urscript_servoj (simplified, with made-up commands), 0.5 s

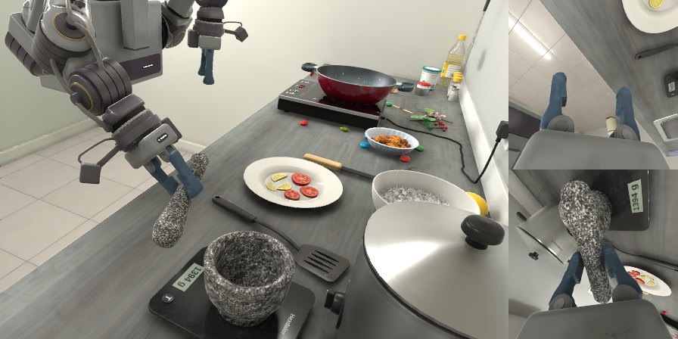R joints 142 8 -40 98 -44 -3 91, 497 -387 184, 68 9 -73, -72 23 -65, 25. L joints 147 2 67 98 53 -53 53, 312 -11 241, -1 -5 -100, 62 -78 4, 72. Torso joints 595. Base. Camera 739 -768 468, -31 82 -48, 91 39 10
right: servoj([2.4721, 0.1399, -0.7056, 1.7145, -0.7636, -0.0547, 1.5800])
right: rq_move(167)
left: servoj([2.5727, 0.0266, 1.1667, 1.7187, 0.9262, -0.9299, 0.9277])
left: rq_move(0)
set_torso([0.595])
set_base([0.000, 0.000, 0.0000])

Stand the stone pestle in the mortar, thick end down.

right: servoj([2.4575, 0.3008, -0.5533, 1.5190, -0.7537, -0.0662, 1.9658])
right: rq_move(255)
left: servoj([2.5724, 0.0256, 1.1661, 1.7171, 0.9261, -0.9304, 0.9271])
